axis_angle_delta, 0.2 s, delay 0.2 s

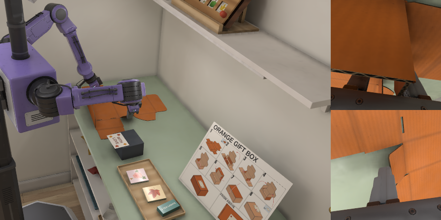R 543 -43 852, 9 33 -94, 26 90 34, 0. L 535 254 820, 43 -12 -89, 27 96 0, 48. Base. Camera -310 -1351 1874, 54 65 -53, 80 -59 9

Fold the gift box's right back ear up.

right position: 1.7 5.2 1.0; rotation: 1.00 -0.08 0.00 1.8
left position: 0.0 0.0 -1.3; rotation: -0.67 -0.69 -0.27 0.4
base: 0.0 0.0 0.0
